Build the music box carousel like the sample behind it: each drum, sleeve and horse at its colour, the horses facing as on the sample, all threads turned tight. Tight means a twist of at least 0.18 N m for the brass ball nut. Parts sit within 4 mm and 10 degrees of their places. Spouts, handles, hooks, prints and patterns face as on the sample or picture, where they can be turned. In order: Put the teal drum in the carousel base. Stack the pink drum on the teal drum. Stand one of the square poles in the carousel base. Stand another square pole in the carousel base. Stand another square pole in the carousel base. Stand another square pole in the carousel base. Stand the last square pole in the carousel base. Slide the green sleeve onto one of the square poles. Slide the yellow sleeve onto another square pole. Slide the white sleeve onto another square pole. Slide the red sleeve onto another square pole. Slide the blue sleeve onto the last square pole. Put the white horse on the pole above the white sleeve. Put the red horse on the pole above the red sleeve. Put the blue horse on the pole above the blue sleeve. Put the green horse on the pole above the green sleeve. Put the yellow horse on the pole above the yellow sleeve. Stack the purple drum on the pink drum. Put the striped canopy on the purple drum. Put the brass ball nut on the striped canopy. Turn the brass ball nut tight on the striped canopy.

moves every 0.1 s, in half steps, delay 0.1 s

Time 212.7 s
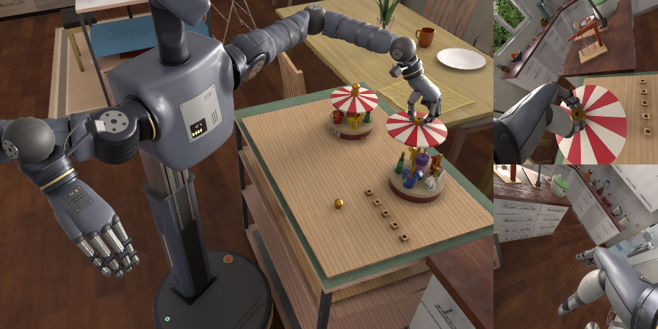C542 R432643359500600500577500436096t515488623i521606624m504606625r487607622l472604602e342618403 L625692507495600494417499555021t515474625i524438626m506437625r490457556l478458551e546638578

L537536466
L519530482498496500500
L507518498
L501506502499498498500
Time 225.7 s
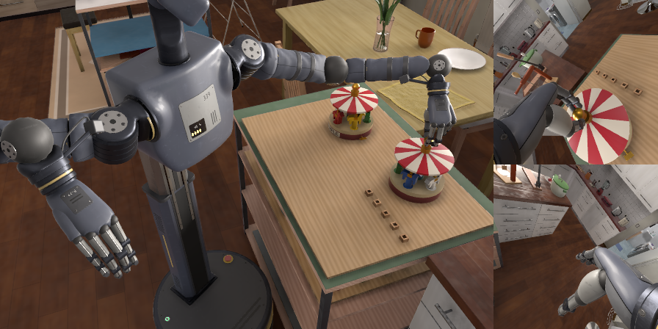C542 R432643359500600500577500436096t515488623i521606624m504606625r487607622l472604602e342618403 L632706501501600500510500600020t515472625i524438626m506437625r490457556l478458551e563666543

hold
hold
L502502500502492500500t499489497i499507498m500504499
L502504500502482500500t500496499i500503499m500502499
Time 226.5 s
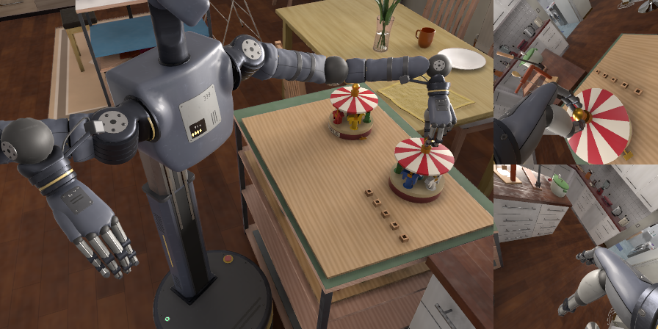C542 R432643359500600500577500436096t515488623i521606624m504606625r487607622l472604602e342618403 L632706501500600501489499599025t515475625i524436626m506435625r490457556l478458551e558669551

L500496500498430500500m500498500
L498496500500424500500t500499500i500497500r500501502l500501501
L499498498500414500500r500502506l501502505e469528525
L500500498498404500500i500499499r500501505l500501503e472564489
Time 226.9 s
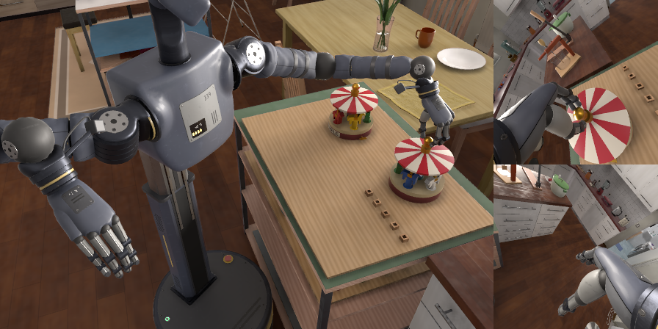C542 R432643359500600500577500436096t515488623i521606624m504606625r487607622l472604602e342618403 L632706501500600501445499584030t516477625i524432626m506432625r490457556l478458551e553670560

L500502500500398500500i500501499r500501503l501502505e481564470
L502500500500394500500t499499500r500500502l501501504
L500500500500392500500r500500502l501501504
L500502500500392500500r500500502
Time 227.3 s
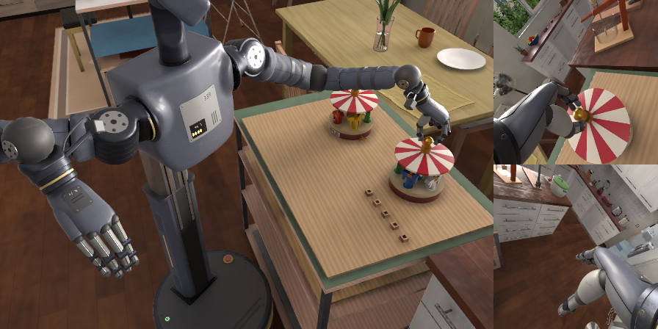C542 R432643359500600500577500436096t515488623i521606624m504606625r487607622l472604602e342618403 L632705501500600500403500524028t516475625i524432625m506432625r490459562l479461557e549681555

L500500498501394502500r500500502
L500500498501394502500r500500502
L500500498501392502500
L500500498501396502500t500499499r500501501
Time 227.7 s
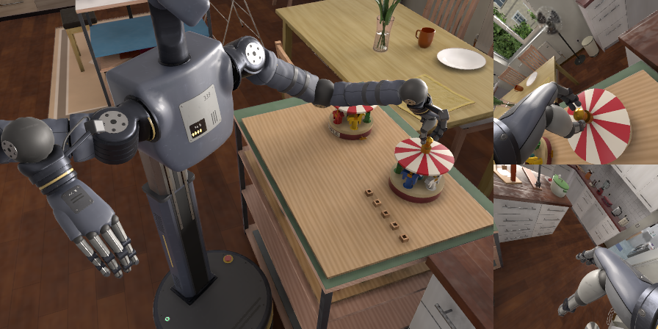C542 R432643359500600500577500436096t515488623i521606624m504606625r487607622l472604602e342618403 L632705501500600499415500447028t515475625i524432625m506432625r490459565l479461559e554686538

L501498496502418500500e511502375
L499498498502442500500t501499499e491512370
L494504499501454504500e489502388
L496502501501444504500e500472393
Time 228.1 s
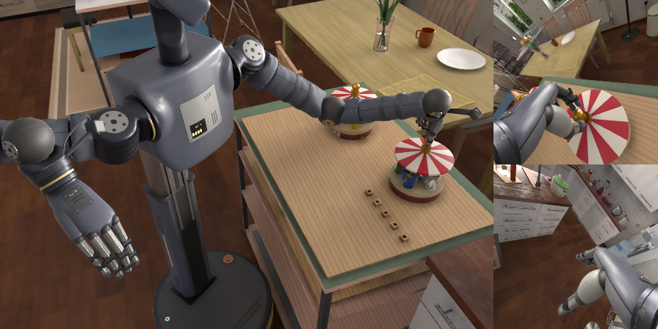C542 R432643359500600500577500436096t515488623i521606624m504606625r487607622l472604602e342618403 L633705501501600499462500407028t515475624i524432625m506432625r490460566l479461559e556686513

L498502500501420502500t500499500e515432390
L499502496502418500500t500498500e526410414
L500502494502438500500e528416453
L499500498502462500500m500499500
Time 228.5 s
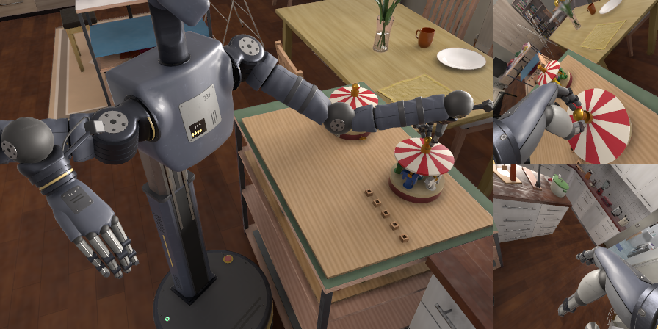C542 R432643359500600500577500436096t515488623i521606624m504606625r487607622l472604602e342618403 L632706501500600499520499402028t515475624i524432625m506432625r490460566l479461559e560670490

L498498501502482500500
Lt500501500
hold
hold
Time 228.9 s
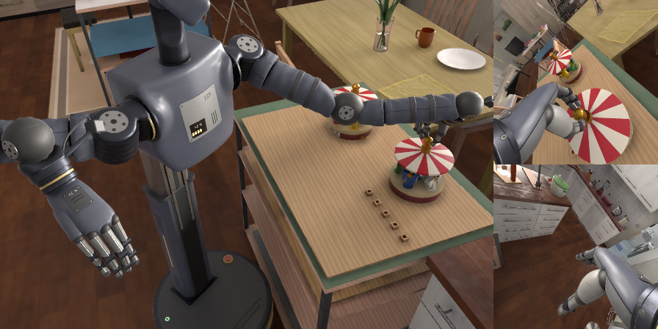C542 R432643359500600500577500436096t515488623i521606624m504606625r487607622l472604602e342618403 L632705501500600500532500405028t515474624i524432625m506431625r490460566l479461559e561666490

L500500498498512500500t500493500i500507500m500507500
L500500498498524500500t500498500i500501500m500501500e482530483
L500500500500540500500t500495499i500502499m500502499r500500499l500500499
L498500500500558500500t501492498i499503499m500504498r500500497l500500498e460564486
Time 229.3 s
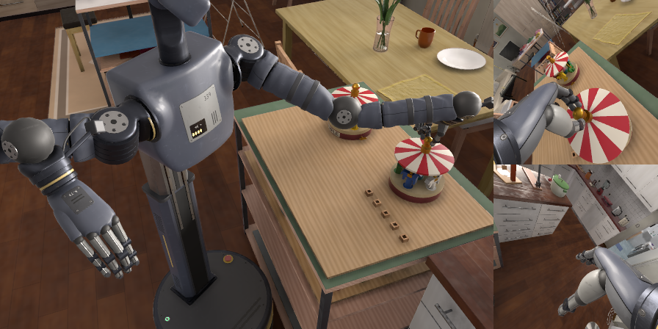C542 R432643359500600500577500436096t515488623i521606624m504606625r487607622l472604602e342618403 L632705501500600500523500403023t515472624i524435625m506434626r490460566l479461559e559670488

L500500500500576500500t501489497i499505499m500505498l501500497
L500500502500590500500r500500497e451586523
L500500502502598500500t499489498i499505499m500506499r500500497l501499497
L500500502500598500500r500500497
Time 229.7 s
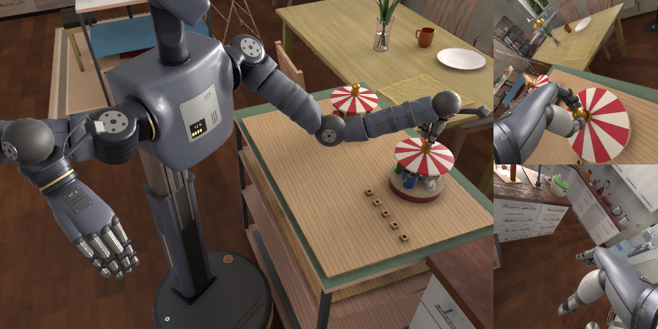C542 R432643359500600500577500436096t515488623i521606624m504606625r487607622l472604602e342618403 L632705501499600500460499408021t516471624i523435625m506434625r490460562l479461556e547690491

L500500502500598500500t499490497r500500497l500500498
L500502502500598500500t499489497m500505498r500499497l500500498e475544558
L501502502500598500500
L501502502498598500500
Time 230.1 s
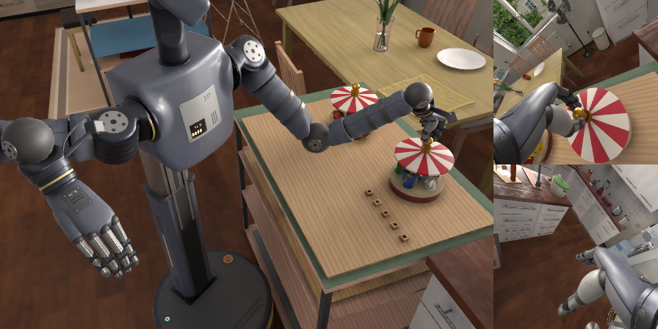C542 R432643359500600500577500436096t515488623i521606624m504606625r487607622l472604602e342618403 L632705501499600501413500451021t516471624i523435625m506435625r490460559l479460553e543698499

L501502502498596500500i500505499r499499498l500499499
L502502500498596500500
L504502501500598502500
L504502501500598502500t498489497i499504499r500498499l500499499
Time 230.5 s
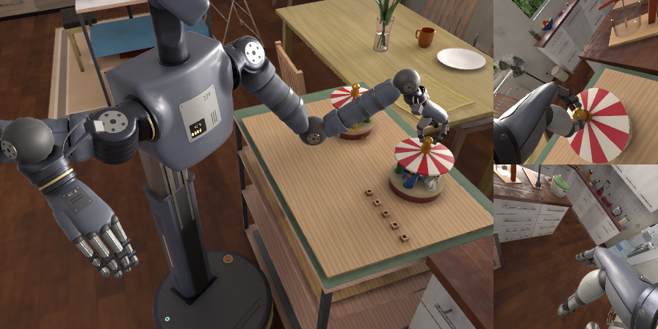C542 R432643359500600500577500436096t515488623i521606624m504606625r487607622l472604602e342618403 L632705501501600501402500522021t516471624i524436625m506435625r490459557l479459552e543700512

L504500501498598501500
L504500501498598501500
L504502501498598501500e551438527
L504500501498598501500
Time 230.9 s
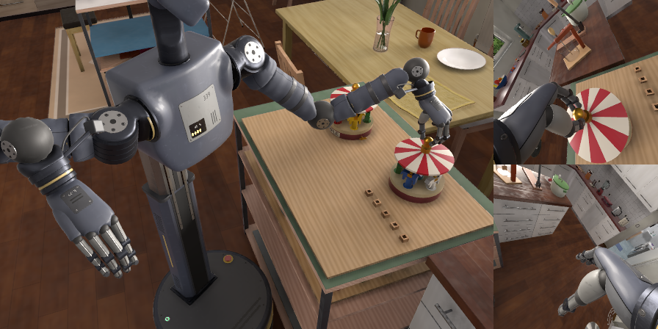C542 R432643359500600500577500436096t515488623i521606624m504606625r487607622l472604602e342618403 L632705501501600502443499582021t516472624i523436625m506435625r490457556l478458551e551692523

L504500499498596501500
L504500499498590501500
L504500501498558501500
hold
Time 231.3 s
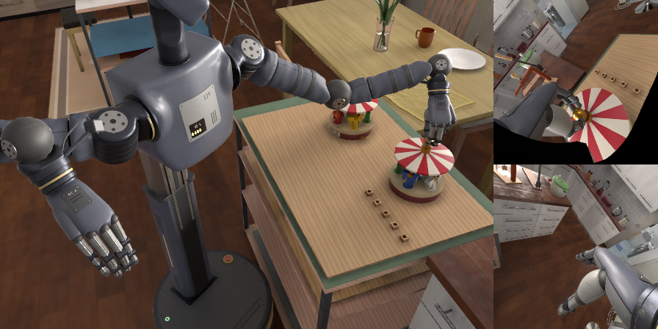C542 R432643359500600500577500436096t515488623i521606624m504606625r487607622l472604602e342618403 L632705501501600500517500599021t516472624i523436625m506435625r490457556l478458551e564672525

L502500499
L502500499500500502500
hold
hold
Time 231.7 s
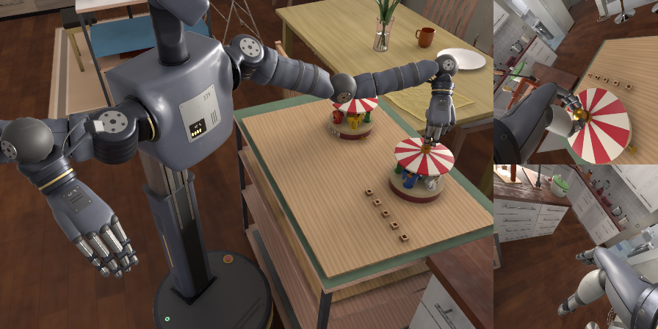C542 R432643359500600500577500436096t515488623i521606624m504606625r487607622l472604602e342618403 L632706501501600500521500598021t516471624i523436625m506435625r490457556l478458551e564671525

L502502499500500500500
hold
hold
Lt497489497m500503499
L502500499t497490497i500504499
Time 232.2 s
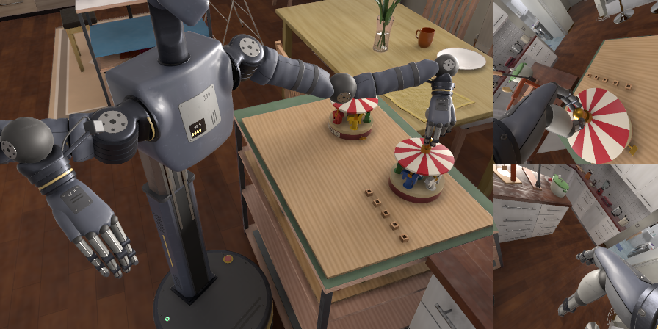C542 R432643359500600500577500436096t515488623i521606624m504606625r487607622l472604602e342618403 L632706501502600500521500598021t516471624i523436625m506435625r490457556l478458551e564671525

L502500499500490502500t499495499i500502500m500501500
L503500497500478502500t500501500i500499500m500500499
L503500497500450502500t500502500i499498500m500499500
L503500497500416502500t500502500i499498500m500498500
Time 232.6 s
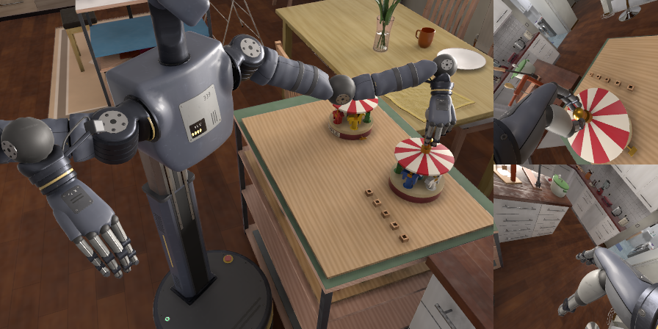C542 R432643359500600500577500436096t515488623i521606624m504606625r487607622l472604602e342618403 L632705501501600500514500599022t516472624i524435625m506435625r490457556l478458551e563674526

L500502500500398502500
L498500500500392500500i500499500e441582479
L498498500500390500500
L499498498500390500500
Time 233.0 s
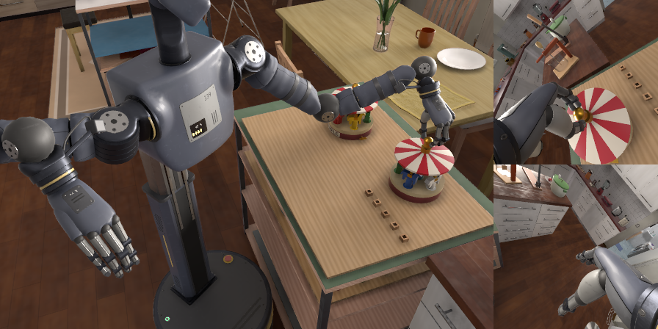C542 R432643359500600500577500436096t515488623i521606624m504606625r487607622l472604602e342618403 L632706501500600501447500585027t515475624i523433625m506433625r490457556l478458551e552692525

L500498498500390500500e462538447
L502500500500390500500r500501501l500500501
L502500500502390500500r500502504l500501503
L500498498502390500500r500502502l501502502
